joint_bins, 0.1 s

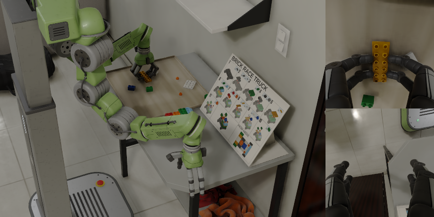R joints 55 -7 47 77 106 163 -31, 311 -529 101, 0 0 -100, 14 99 0, 126, tips 18 -74 147, 18 74 147, -18 74 147, -18 -74 147. L joints 12 -8 35 78 131 133 -57, 463 276 7, 0 0 -100, 100 6 0, 26, tips 19 22 130, 18 -20 130, -18 -20 130, -18 22 130. Torso joints 648. Base. Camera -322 -1700 1439, 32 72 -61, 91 -41 0

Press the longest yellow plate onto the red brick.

128 128 128 128 128 128 128 255 128 128 128 128 128 128 128 128 128 128 128 128 128 128 129 128 127 129 127 22 128 128 128 128 128 128 128 128 128 128 128 128 128 128 128 128
